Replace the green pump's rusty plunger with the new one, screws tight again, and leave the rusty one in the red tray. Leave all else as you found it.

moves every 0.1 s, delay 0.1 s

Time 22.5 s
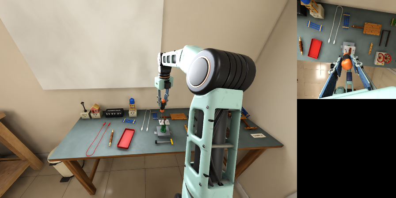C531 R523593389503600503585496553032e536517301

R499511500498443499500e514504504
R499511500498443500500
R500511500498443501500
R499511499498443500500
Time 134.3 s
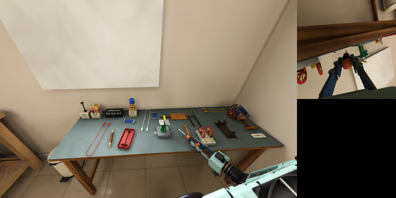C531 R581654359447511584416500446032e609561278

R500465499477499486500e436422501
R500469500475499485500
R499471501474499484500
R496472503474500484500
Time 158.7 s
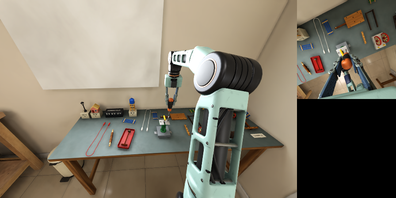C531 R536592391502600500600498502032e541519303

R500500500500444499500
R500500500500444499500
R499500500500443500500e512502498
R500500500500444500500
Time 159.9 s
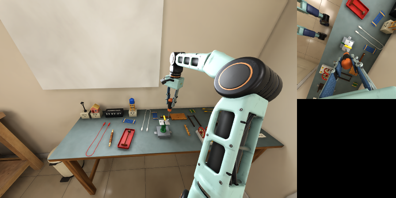C531 R536594390498600501430498571032e555523303

hold
hold
hold
R500505501500524500500
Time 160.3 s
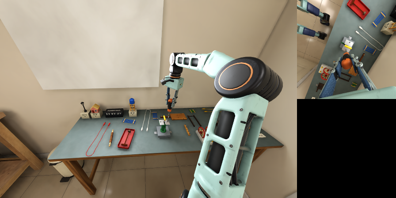C531 R536594391499600502429498571032e555523304

R500505501500548500500
R500505501500557500500
R501505501500557500500
R501505501500557501500
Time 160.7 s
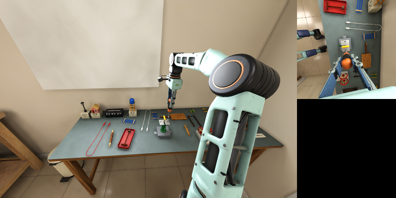C531 R536594391500600502488498599032e551521303

R501505501500558500500
R500505500500558500500
R500505500500557500500e492499500
R500505500500557500500
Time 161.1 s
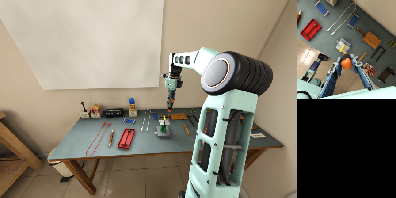C531 R536594391501600502567498574032e545519302

R501505501500558500500
R501505501500557500500
R501505500500557500500
R501505500500558500500
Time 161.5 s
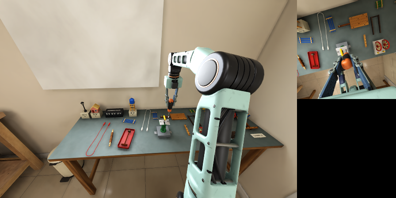C531 R536594391502600500600498498032e542519303

R500505500500558500500
R500505501499557500500
R500505500499558500500
R500505500500557500500
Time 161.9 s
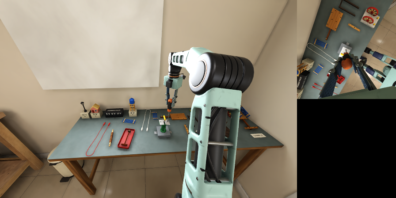C531 R536594391501600498563498423032e538519304

R500505500500557500500e497499500
R501505500500558501500
R501505500500558501500
R500505500500558500500
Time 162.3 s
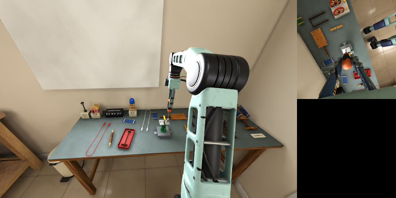C531 R536594390499600498483498401032e536519304

R499505501499554500500
R500505501499534500500
R500505501500512500500
R500505500500503500500
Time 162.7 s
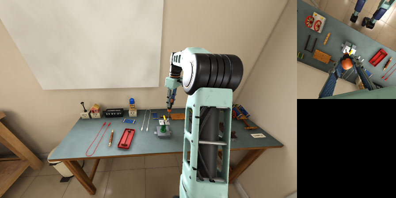C531 R536594391498600498430498429032e533519304

hold
R500504501
R500500501
R500496500500497500500
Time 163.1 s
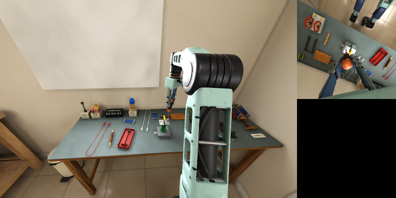C531 R536594391498600498429498429032e533519304

R500495500501477500500
R500496500501455500500
R500499500500445499500
R500500500500444499500
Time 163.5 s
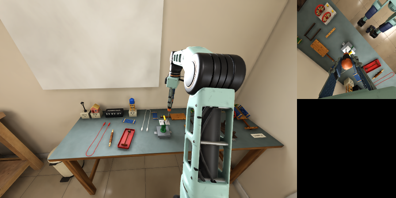C531 R536593391499600498468498405032e534519304

R500500500500444500500
R500500499499444500500e510501500
R500500500500444499500
R500500500500444499500
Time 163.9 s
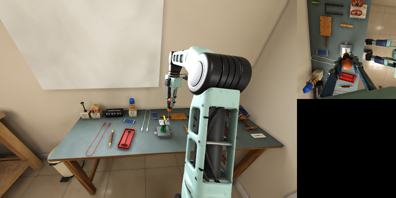C531 R536593390501600498550498413032e537519304

R500500500500443500500
R500500500500444500500
R501500500500445500500
R500500500500443499500
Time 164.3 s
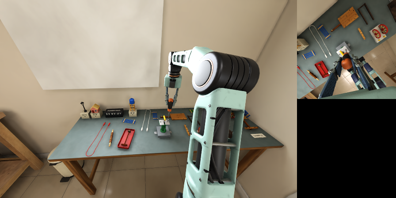C531 R536593390502600500598498481032e540519303

R500500500500444499500e510501498
R500500500500444499500
R500500500500444500500
R499500500500444500500
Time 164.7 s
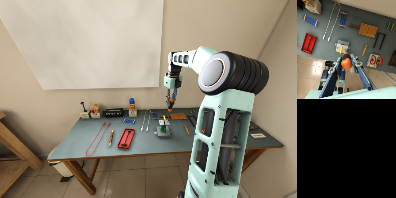C531 R536593390502600501578498562032e544519302

R500499500500444500500
R500499500500444500500
R500500500500444499500e514504501
R500500500500443499500
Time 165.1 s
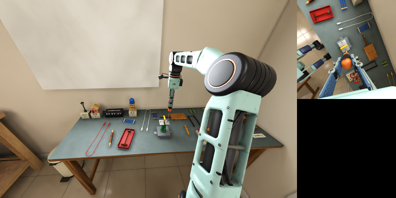C531 R536593391500600502505498600032e548520302

R501500500500443500500
R500501500500448500500
R500505500500468500500
R500508500
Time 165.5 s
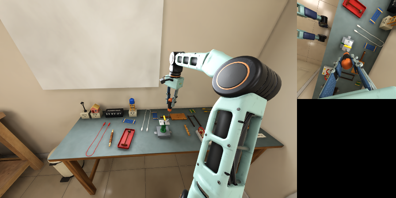C531 R536593391499600501433498574032e554522303

R500506500
hold
R500505500500500500500
hold
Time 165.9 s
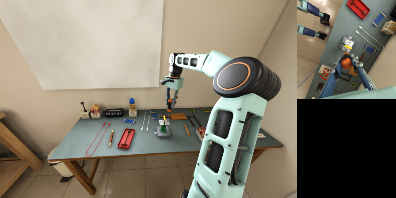C531 R536594391499600501430498571032e554523304

hold
R501505501500519500500
R501505501500538500500
R500505501500545500500
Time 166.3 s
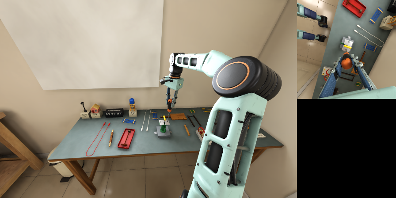C531 R536594391499600502444498583032e554522303

R500505501500545500500
R500505501500545500500
R500505501500546500500
R500505501500546500500e493499499
